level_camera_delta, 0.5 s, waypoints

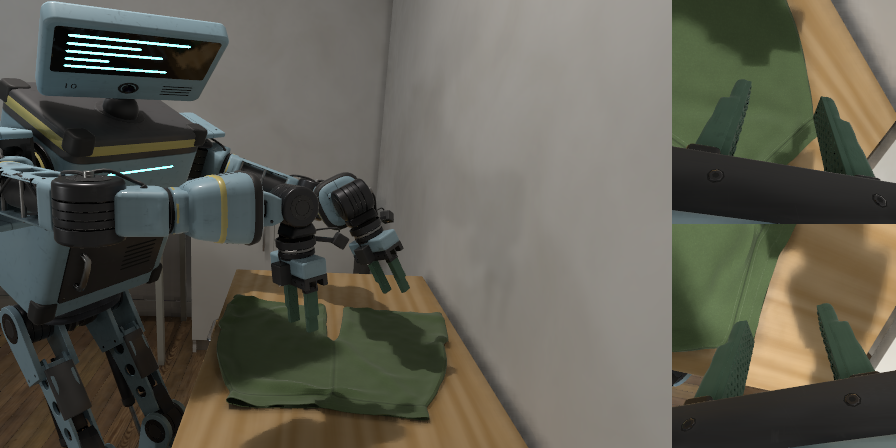R -34 404 830, 13 99 -5, 59 -12 -80, 50. L 151 405 1016, 49 87 -9, 54 -39 -75, 50. Base. Camera 1370, 2 26 97, 100 -6 0

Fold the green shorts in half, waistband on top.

R501500500500500500500 L501501500500500500500 B594450654
